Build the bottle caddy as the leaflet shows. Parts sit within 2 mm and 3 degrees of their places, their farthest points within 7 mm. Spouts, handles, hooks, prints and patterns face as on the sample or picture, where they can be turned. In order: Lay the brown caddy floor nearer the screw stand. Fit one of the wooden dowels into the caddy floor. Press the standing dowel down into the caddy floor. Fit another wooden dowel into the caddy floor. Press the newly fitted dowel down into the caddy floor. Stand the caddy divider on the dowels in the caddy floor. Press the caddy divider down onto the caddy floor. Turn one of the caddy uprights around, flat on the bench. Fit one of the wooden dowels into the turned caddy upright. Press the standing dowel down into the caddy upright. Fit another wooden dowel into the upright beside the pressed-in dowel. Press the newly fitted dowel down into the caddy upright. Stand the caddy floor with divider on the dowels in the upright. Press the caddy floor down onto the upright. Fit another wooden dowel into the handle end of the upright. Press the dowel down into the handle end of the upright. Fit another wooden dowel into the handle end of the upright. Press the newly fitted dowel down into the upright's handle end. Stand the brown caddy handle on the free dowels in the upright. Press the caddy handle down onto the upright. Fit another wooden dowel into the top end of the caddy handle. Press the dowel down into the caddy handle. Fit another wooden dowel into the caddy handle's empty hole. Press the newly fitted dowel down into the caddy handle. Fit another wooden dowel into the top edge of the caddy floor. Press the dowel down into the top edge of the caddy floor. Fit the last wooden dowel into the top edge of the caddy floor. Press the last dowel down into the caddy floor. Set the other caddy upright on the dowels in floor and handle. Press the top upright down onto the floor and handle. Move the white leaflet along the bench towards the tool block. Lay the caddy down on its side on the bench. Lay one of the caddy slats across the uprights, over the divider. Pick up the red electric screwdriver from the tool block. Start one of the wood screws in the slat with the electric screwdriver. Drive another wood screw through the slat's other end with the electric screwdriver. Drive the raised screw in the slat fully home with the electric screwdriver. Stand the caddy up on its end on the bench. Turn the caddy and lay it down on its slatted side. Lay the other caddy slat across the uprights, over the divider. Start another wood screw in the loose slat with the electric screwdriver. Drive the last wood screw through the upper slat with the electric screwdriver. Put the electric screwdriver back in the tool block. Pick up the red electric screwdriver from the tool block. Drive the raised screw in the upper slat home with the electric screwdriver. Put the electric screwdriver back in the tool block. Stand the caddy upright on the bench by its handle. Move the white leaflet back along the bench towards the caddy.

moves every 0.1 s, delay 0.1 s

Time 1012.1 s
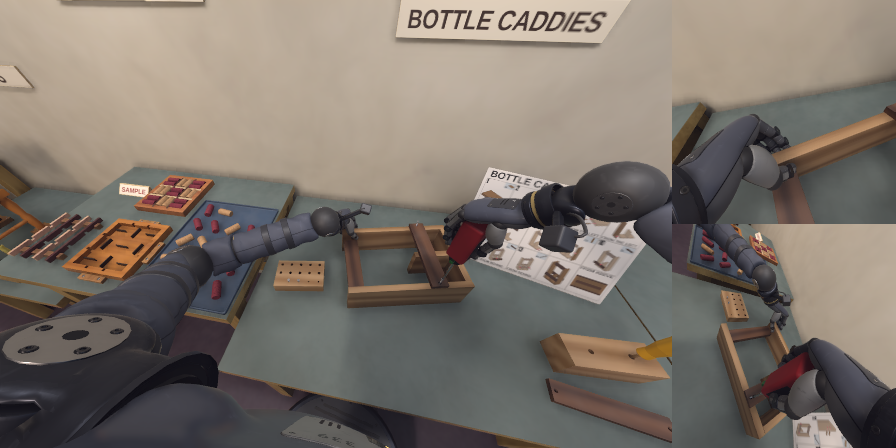C547 R568591325500600500434500575036t516521624i522573625m504571625r488570621l473568609e635554247 L518640376543590503506501400013t515470624i521442625m503441624r487441621l472442610e424601318 E520547

hold
hold
R500503500
hold
R500504500
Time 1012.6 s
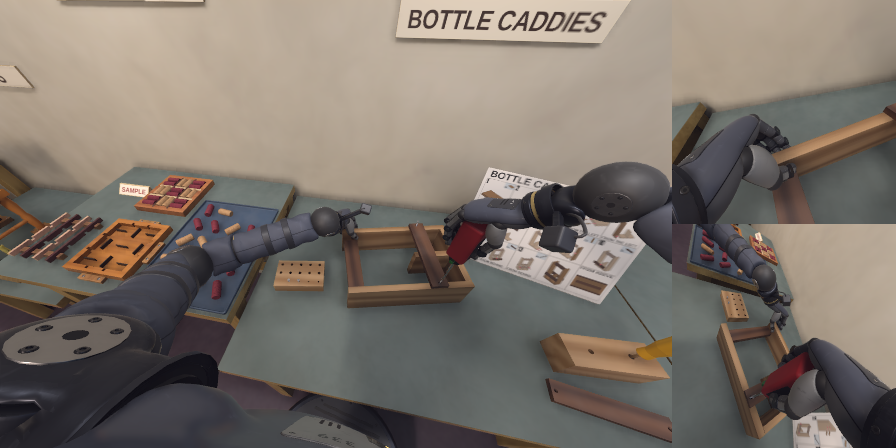C547 R568591325500600500434500575036t516521624i522573625m504571625r488570621l473568609e635554247 L518640376543590503506501400013t515470624i521442625m503441624r487441621l472442610e424601318 E520547

hold
R501505500
R501506500
hold
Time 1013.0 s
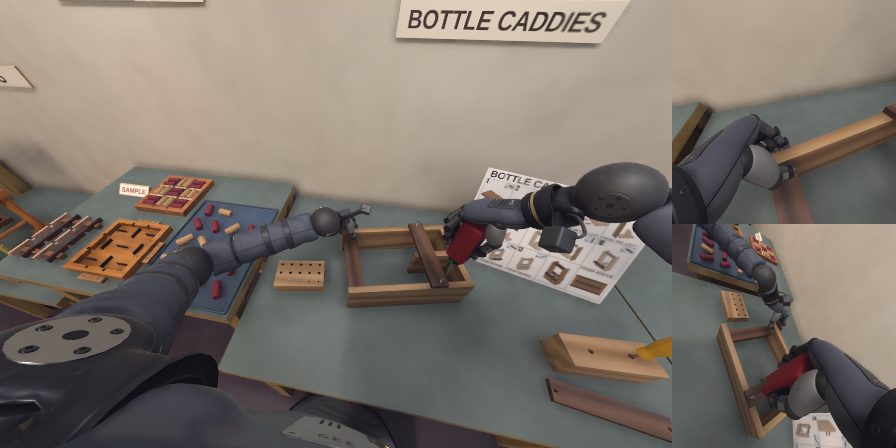C547 R568591325500600500434500575036t516521624i522573625m504571625r488570621l473568609e635554247 L518640377543590503506501400013t515470624i521442625m503441624r487441621l472442610e424601318 E520547

R501506500
R501507500 Lt501485495m501502499r501504498l501502499
hold
hold
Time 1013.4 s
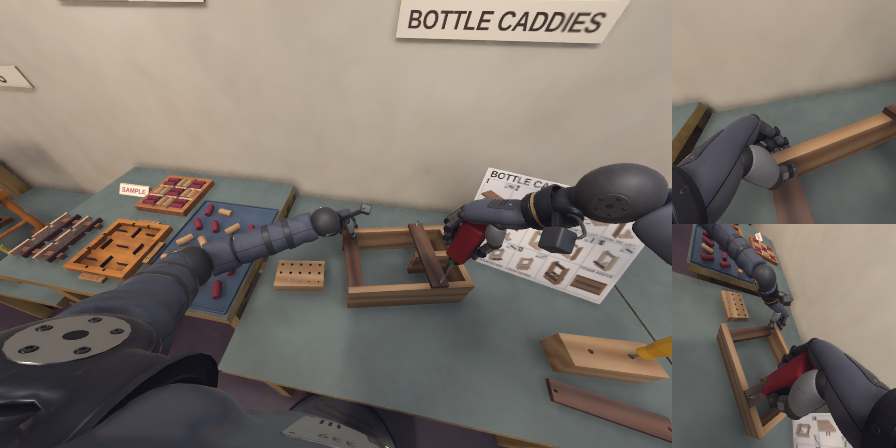C547 R568591325500600500434500575036t515521624i522573625m504571625r488570621l473568609e635554247 L518640377543590503506501400013t515470624i521442625m504441624r488441621l472442609e424601318 E520547

Lr500503499l501501500
hold
hold
R501506500
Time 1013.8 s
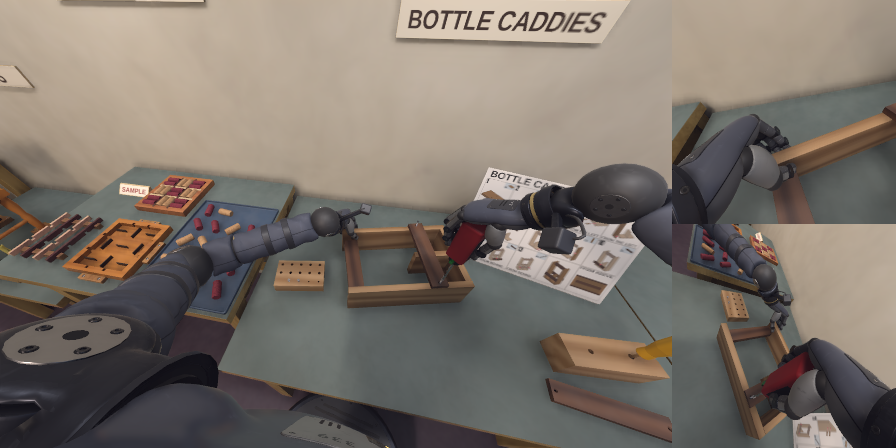C547 R568591325500600500434500575036t515521624i522573625m504571625r488570621l473568609e635554247 L518640377543590503506501400013t516470624i521442625m504440624r488441621l472442609e424601318 E520547

Rt505535488i498479494r500495499
R501506500
hold
hold
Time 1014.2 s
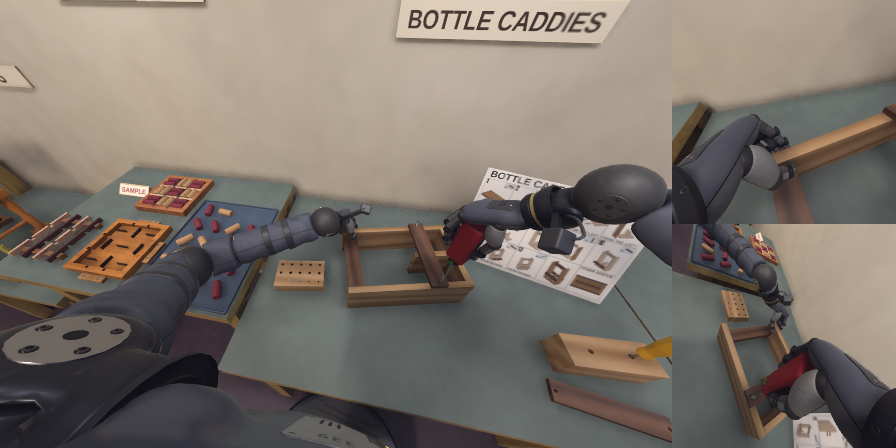C547 R568592325500600500434500575036t516521624i521573625m503571625r488570621l473568609e635554247 L518640377543590503506501400013t515470624i521442625m504440624r488441621l472442609e424601318 E520547

hold
hold
hold
hold
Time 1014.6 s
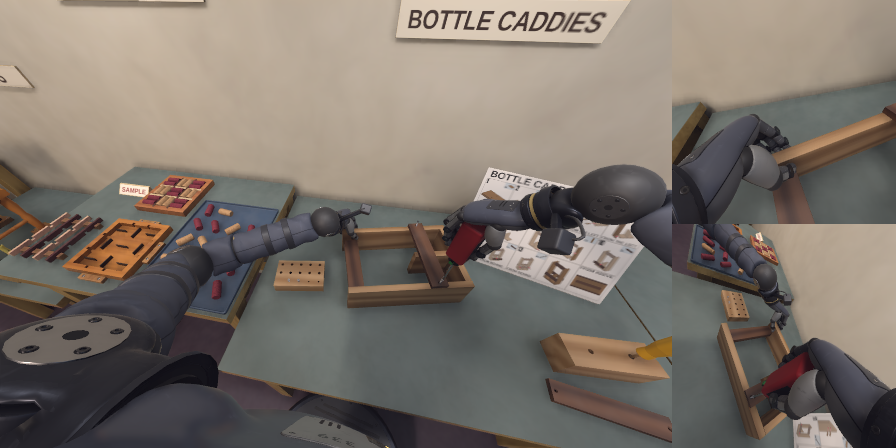C547 R568592325500600500434500575036t516521624i521573625m503571625r488570621l473568609e635554247 L518640377543590503506501400013t515470624i521442625m504440624r488441621l472442609e424601318 E520547

hold
hold
hold
hold
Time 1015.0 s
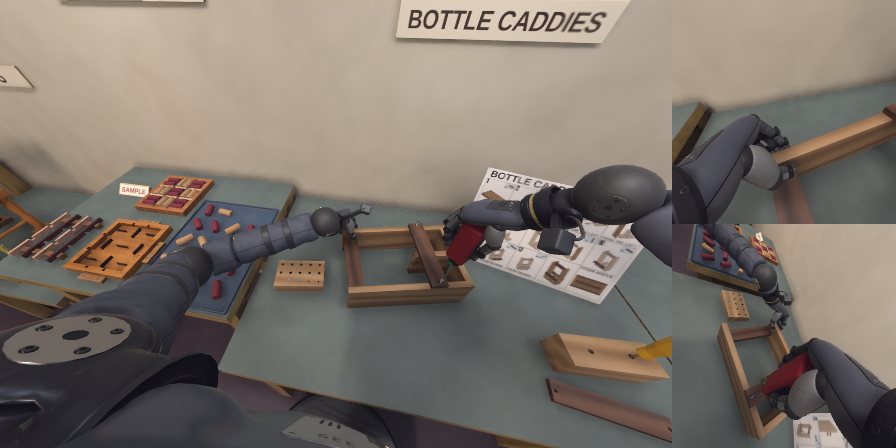C547 R568592325500600500434500575036t516521624i521573625m503571625r488570621l473568609e635554247 L518640377543590503506501400013t515470624i521442625m504440624r488441621l472442609e424601318 E520547

hold
hold
hold
hold
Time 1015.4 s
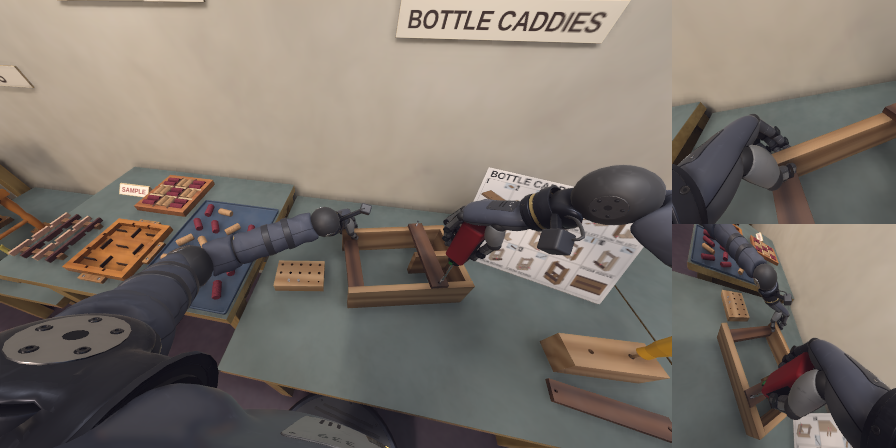C547 R568592325500600500434500575036t516521624i521573625m503571625r488570621l473568609e635554247 L518640377543590503506501400013t515470624i521442625m504440624r488441621l472442609e424601318 E520547

hold
hold
hold
hold
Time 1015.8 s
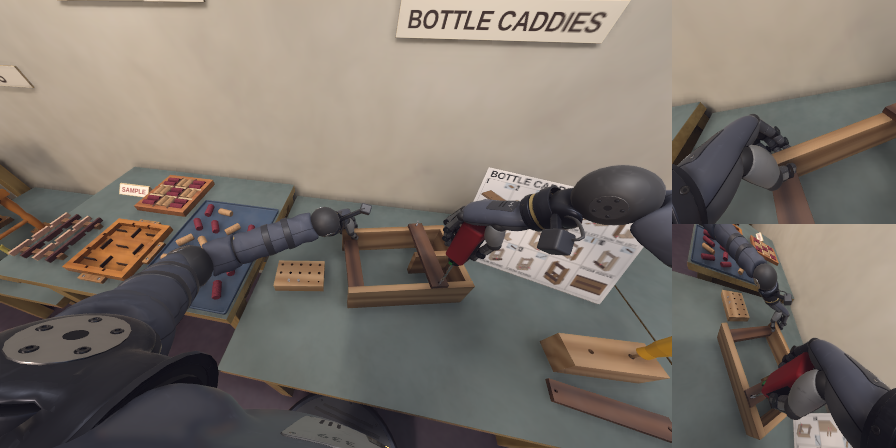C547 R568592325500600500434500575036t516521624i521573625m503571625r488570621l473568609e635554247 L518640377543590503506501400013t515470624i521442625m504440624r488441621l472442609e424601318 E520547

hold
hold
hold
hold
